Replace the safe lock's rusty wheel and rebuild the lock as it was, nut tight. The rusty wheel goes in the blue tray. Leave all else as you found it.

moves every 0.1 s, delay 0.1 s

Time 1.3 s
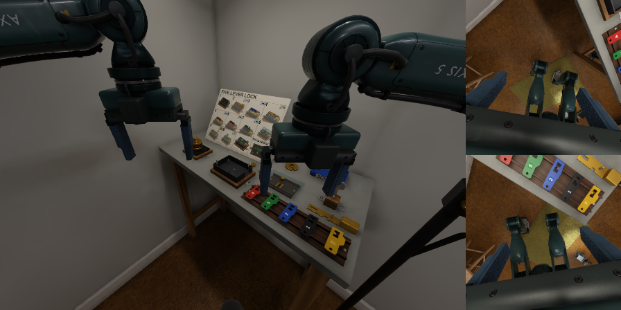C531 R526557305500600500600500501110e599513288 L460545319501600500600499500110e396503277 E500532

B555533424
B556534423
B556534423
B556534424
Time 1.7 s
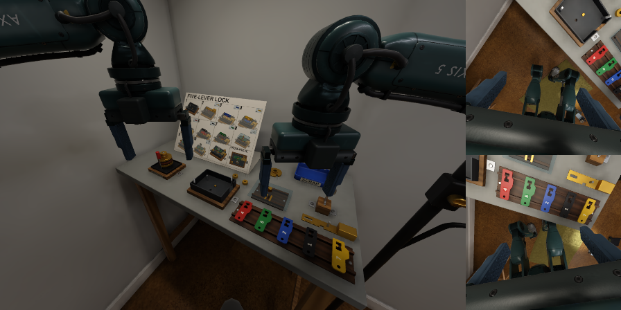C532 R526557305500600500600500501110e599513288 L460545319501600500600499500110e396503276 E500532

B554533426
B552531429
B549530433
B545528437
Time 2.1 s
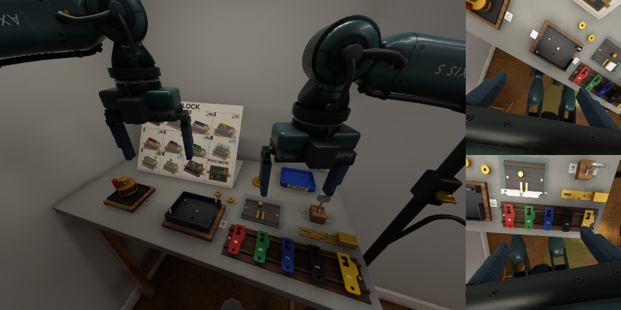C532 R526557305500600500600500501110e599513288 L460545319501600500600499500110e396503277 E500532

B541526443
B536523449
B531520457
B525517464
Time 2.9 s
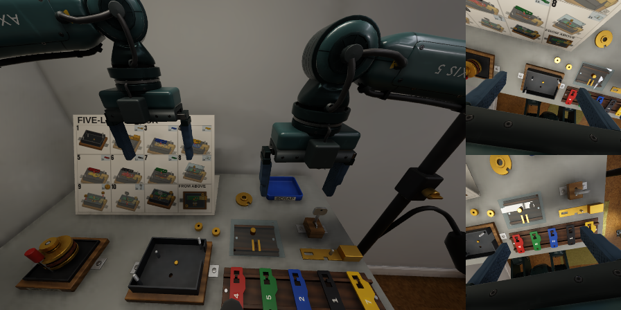C532 R526557305500600499600500501110e599513288 L460545319501600500600499500110e396503281 E500532

hold
hold
hold
hold
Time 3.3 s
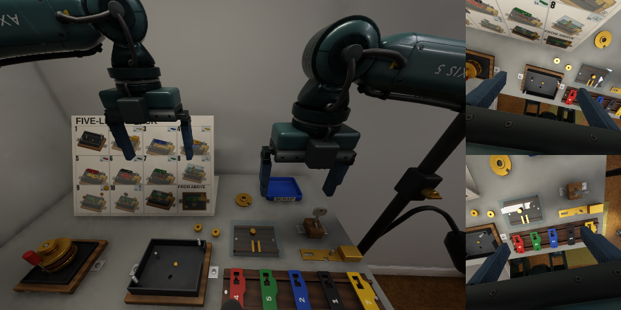C532 R526557305500600500600500501110e599513288 L460545319501600500600499500110e396503282 E500532

E501500
E517502
E545505
E573509
E587510
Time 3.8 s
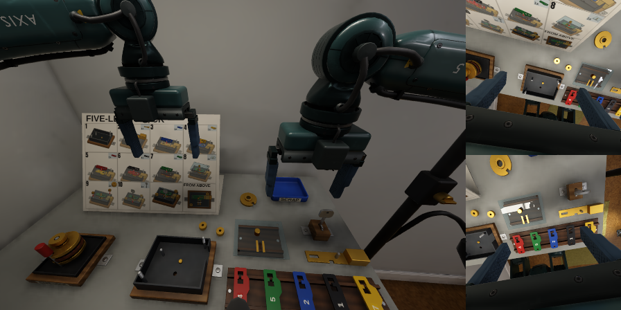C532 R531557303500600499600500494110e602513282 L466545321501600500600499494110e399503288 E503532

E578509
E551506
hold
hold
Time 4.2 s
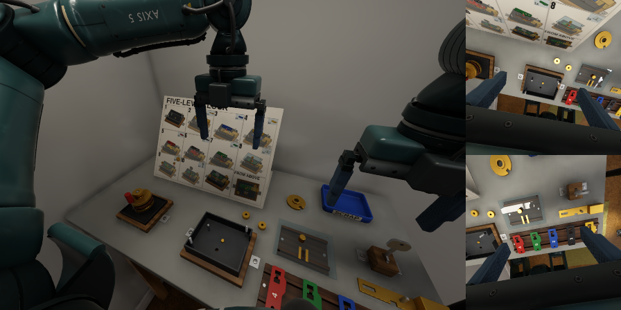C534 R553556288500600499593500462110e614512245 L498544326500600500593499462110e424502317 E522534

hold
hold
hold
hold
R489502504503495499460 L486504503500500500460
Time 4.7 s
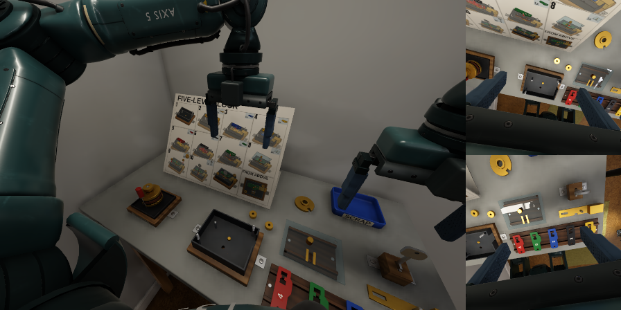C534 R555556286500600499591500459110e614512241 L501544326500600500591499459110e427502319 E524534

R477505508506491498460 L471509507500500500460
R466506511508488497460 L458514511500500500460
R463507513509486497460 L452516513500500500460e458521491
R462508513510484498460 L450516513500500501460e457523488
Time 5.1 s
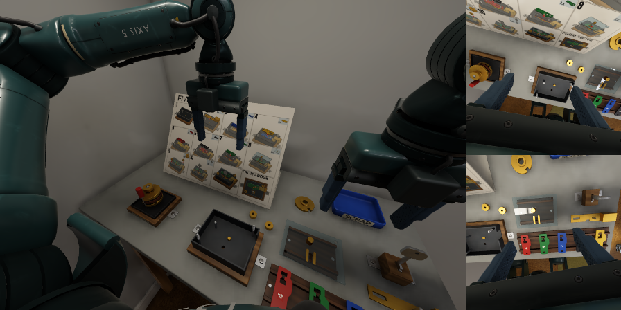C534 R544558290503600509596500473085e610510247 L488549330501600500591499459084e417507318 E524534

R461507513510484498465 L449515513500500501464e459525486
R460507513510485499500 L449516513e462527484
R460507513511485500500 L449516513
R461507513511485501500e477497518 L450516513
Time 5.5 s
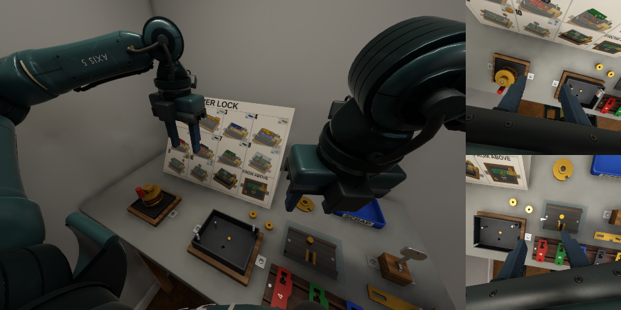C534 R527561295501597524600499496049e600508258 L465556336500600500591500459048e399518312 E524534

R460506513510485501500e476496517 L450516513
R460506513510485501500 L450516513
R459507513510484502500 L449516513
R459507513510484503500 L450516513
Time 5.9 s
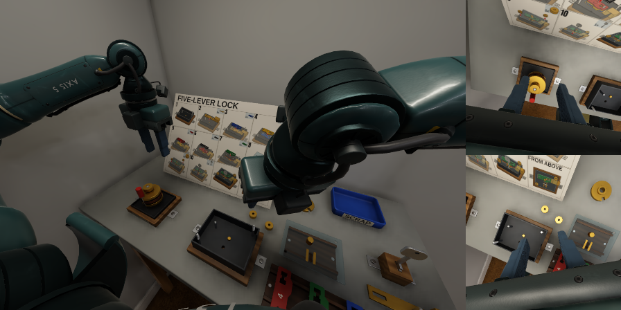C534 R510564301493592538598499519046e589507266 L444562342500600500591500459044e386531303 E524534

R459506513510485504500 L452515513
R459506512510485504500 L459512511
R459506512510485504500 L469509508
R459506512509485505500 L484505504
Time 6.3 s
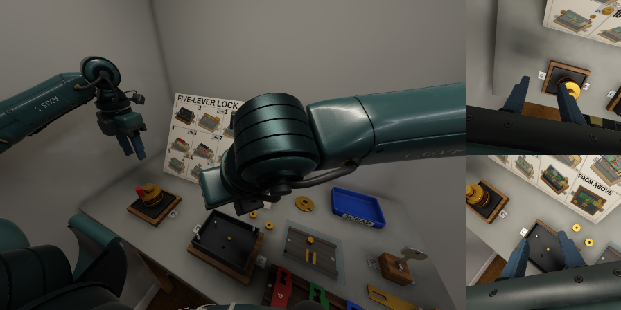C534 R492567306479585548591500541046e579510273 L424568347500600500591500459044e379541295 E524534

R459506511509485506500
R459506511509485506500
R458506511508484507500
R458505511508484507500
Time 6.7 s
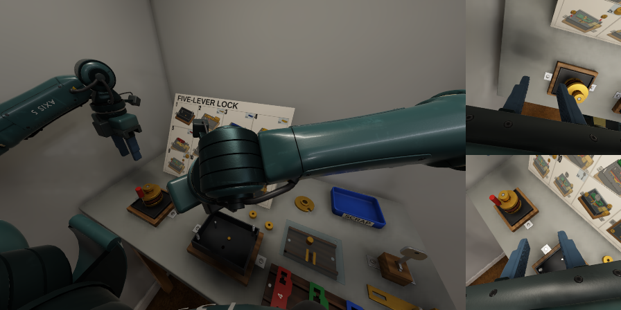C534 R474569311460576552579500561046e571515279 L422569347500600500591500459044e378543293 E524534

R459505511508485507500
R459505510507485508500 L500500500
R459505510506485509500
R465505509505487507500
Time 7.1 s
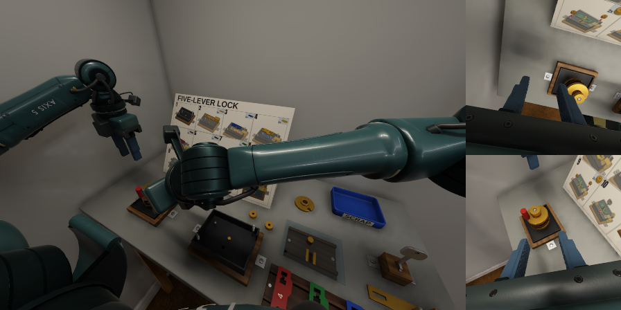C534 R455572316441565548563500578046e563523284 L422569347500600500591500459044e378543293 E524534

R474503507504490506500
R486501504
R496501501
R500500500
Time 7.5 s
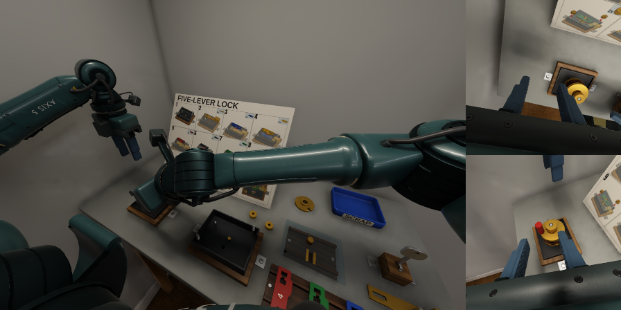C534 R446573318431558543553500585046e558529286 L422569347500600500591500459044e378543293 E524534

R501500500500500500500
hold
R498501501501500501487
R489505504503500505500
R480509508505500508500
R478511510505500508500
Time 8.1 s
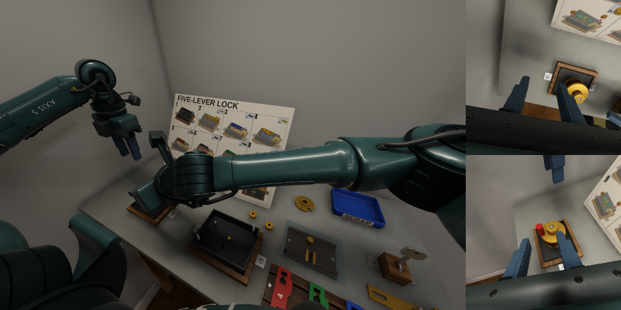C534 R444574319429555544553500585036e557532287 L422569347500600500591500459044e378543293 E524534

R480510509504500506500
R484508508503500504500
R488507507
R493504504500500500500
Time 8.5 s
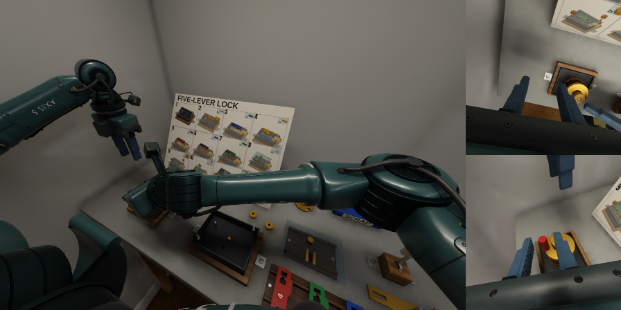C534 R435578322425546547553499585033e551543288 L422569347500600500591500459044e378543293 E524534

R498501502
hold
R501500500500500500468
hold
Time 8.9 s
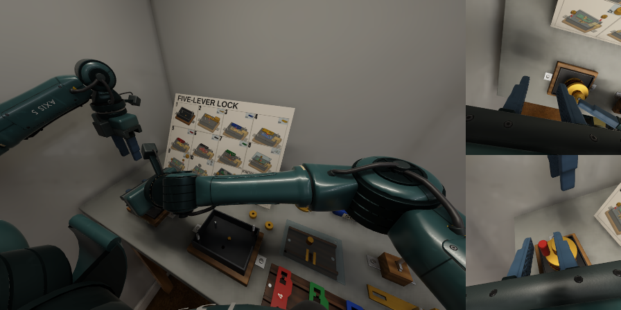C534 R433579324425546547553499585033e549543288 L422569347500600500591500459044e378543293 E524534

hold
hold
hold
hold
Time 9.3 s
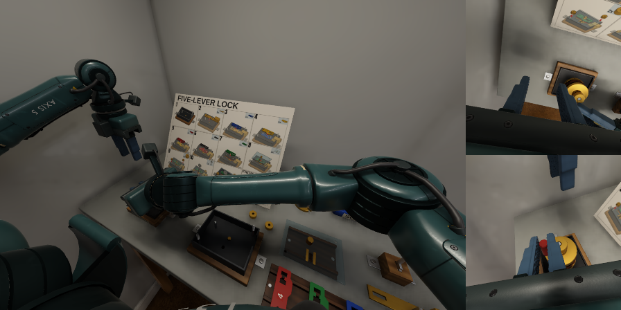C534 R434579324425546547553499585013e549543288 L422569347500600500591500459044e378543293 E524534

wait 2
R499491500
R499481499
R499475499
R500473499
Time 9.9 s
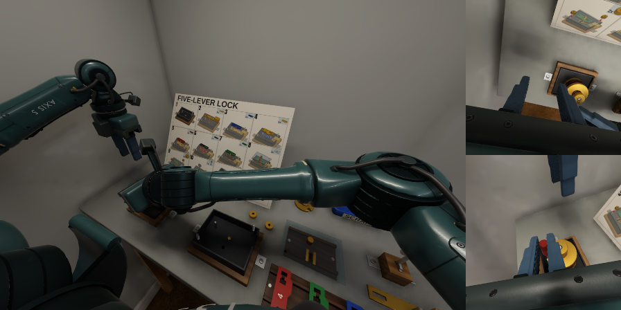C534 R433575324425546547553499585013e549540288 L422569347500600500591500459044e378543293 E524534

R500471500
R502472499
R514476494498502498500
R528483487497504495500
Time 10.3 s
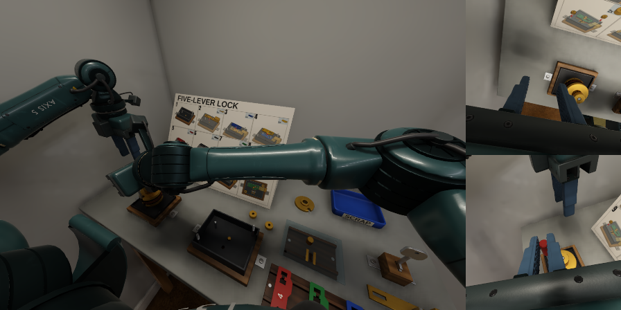C534 R434563323425546547553499585013e549531287 L422569347500600500591500459044e378543293 E524534

R540491482496506493500
R546499479494506492500
R549503477493507491500
R550503477493507491500
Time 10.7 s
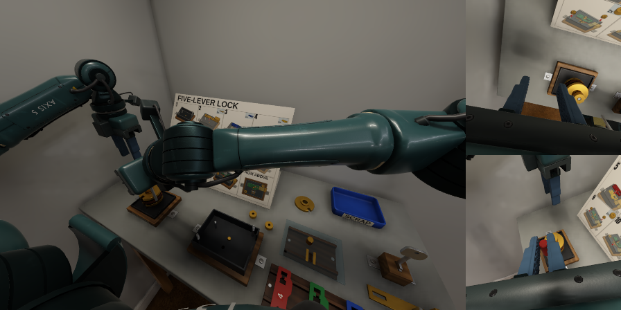C534 R449559316433555550559500580013e561522284 L422569347500600500591500459044e378543293 E524534

R550503477493507491500
R550503477493507491500
R550503477492508492500
R550503477492508492500
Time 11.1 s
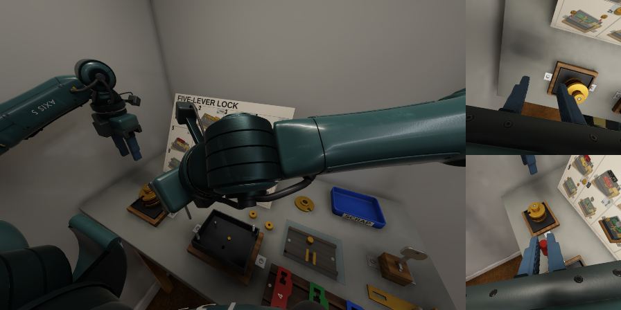C534 R471560306446568550567499574013e575514277 L422569347500600500591500459044e378543293 E524534

R550504477492507492500
R550503476492507492500
R550503476491507492500e532492474
R550503476491507493500e531495472 L501500499500501500500
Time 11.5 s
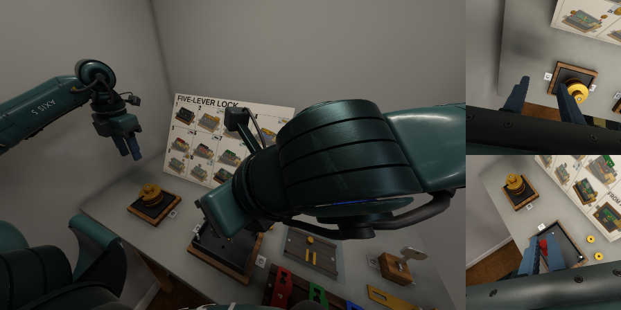C534 R492560296460579547575499566013e589511268 L422569347500600500591500459044e378543293 E524534

R550502476491508493500e532497470 L507500492500505500500
R551502476491508493500 L515499483500510500500
R550502476491507493500 L522499475500515500500
R550502476491507494500 L525500472500517500500
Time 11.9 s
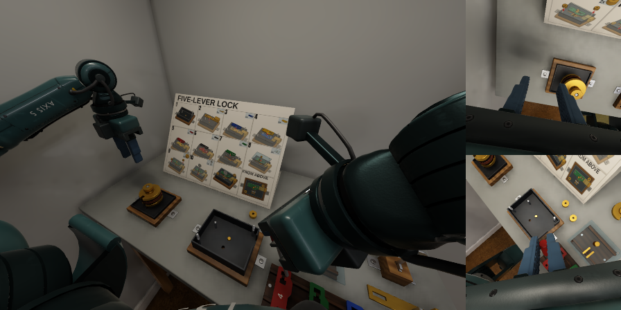C534 R514561285473588540582499557013e603509255 L425569344500600500588500452044e377543293 E524534

R550502476490507494500e529509461 L526501471500517500500
R550502475490508494500e527510459 L525503472500516500500
R549502475490508494500e524513459 L518511480499512500500
R547502476490507495500e521515458 L510517489499507500500
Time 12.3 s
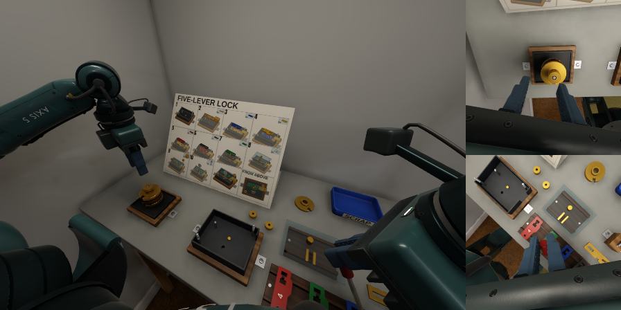C534 R535562275484594530588499548013e616514238 L436570331500600501573501432044e377543293 E524534

R539501481492506496500 L504513496
R529500485494504497500
R515500492496502498500
R505501498
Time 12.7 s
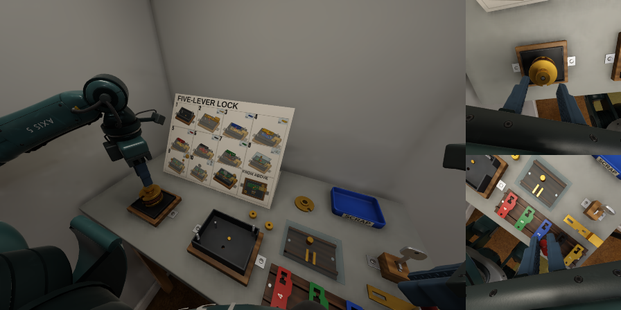C534 R552562266492598520591500541013e623520223 L438574329500600500569500427044e377544292 E524534

hold
hold
L499511500500502499492
L499522500500504499500
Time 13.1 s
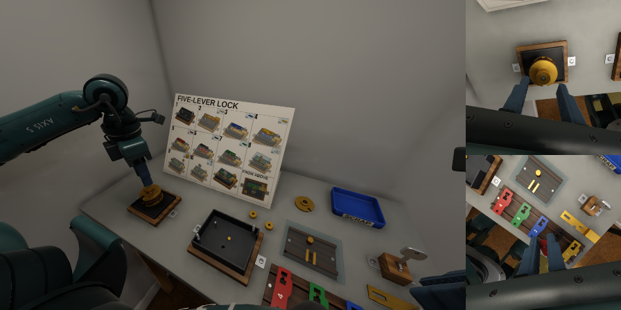C534 R553562265492598518592499540013e623520222 L438574329500600500569500427044e377544292 E524534

L499523499499503499500
L500517500500502499464
L500510500500501500500
hold
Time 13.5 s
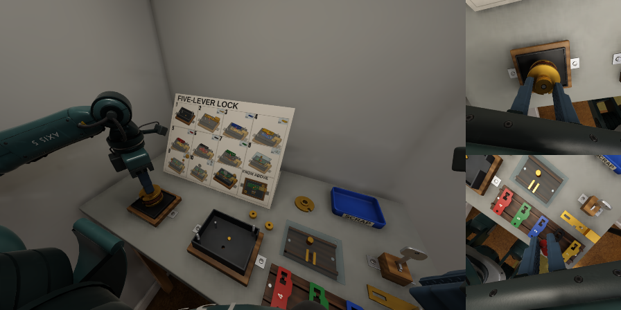C534 R553562266492598518592500540013e623520222 L438583329501600500565499424027e376546289 E524534

hold
L500502500500498500500
L500502500500489500500
L500502500500478500500
